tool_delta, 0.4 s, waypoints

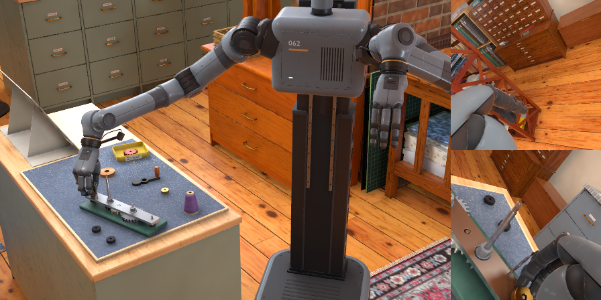R -459 1025 1758, 1 100 0, -29 1 -96, 17, tips 16 31 123, 25 65 124, 6 64 124, -14 42 56. L 352 658 1372, 1 100 0, 28 0 96, 96, tips 17 13 122, 29 -106 123, 6 -107 125, -18 -107 121. Base. Camera 1094, -1 45 89, 100 3 0

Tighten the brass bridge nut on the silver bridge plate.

R500500499499500533485t507539479i498479492m500480490r500501500 L500501500 B500500500
